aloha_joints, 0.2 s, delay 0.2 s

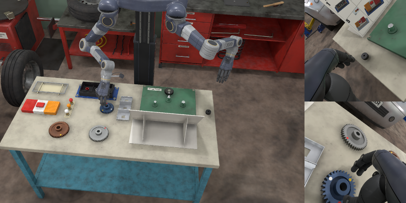R joints 89 33 -122 112 -1 -68 53, 407 -192 81, 0 0 -100, 99 -16 0, 49, tips 15 15 124, 24 79 125, 6 79 125, -10 40 66, -21 39 60. L joints 46 86 105 88 -71 -109 -155, 183 550 203, 0 0 -100, -94 34 0, 96, tips 15 12 123, 21 -106 124, 4 -106 125, -13 -107 122, -28 -104 102. Torso joints 683. Base. Camera 1616 187 1416, -68 -4 -73, -10 99 4
[0.810, 1.496, 1.829, 1.539, -1.234, -1.902, -2.704, 1.00, 0.015, 0.012, 0.123, 0.021, -0.106, 0.124, 0.004, -0.106, 0.125, -0.013, -0.107, 0.122, -0.028, -0.104, 0.102, 1.559, 0.582, -2.132, 1.953, -0.015, -1.194, 0.922, 0.51, 0.015, 0.015, 0.124, 0.024, 0.079, 0.125, 0.006, 0.079, 0.125, -0.010, 0.040, 0.066, -0.021, 0.039, 0.060, 0.683, 0.000, 0.000, 0.000]

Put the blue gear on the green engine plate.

[0.810, 1.493, 1.832, 1.537, -1.231, -1.899, -2.704, 1.00, 0.015, 0.012, 0.123, 0.021, -0.106, 0.124, 0.004, -0.106, 0.125, -0.013, -0.107, 0.122, -0.028, -0.104, 0.102, 1.546, 0.610, -2.218, 1.826, -0.075, -1.055, 1.044, 0.46, 0.015, 0.020, 0.124, 0.024, 0.075, 0.125, 0.006, 0.075, 0.125, -0.010, 0.040, 0.066, -0.021, 0.039, 0.060, 0.685, 0.000, 0.000, 0.000]
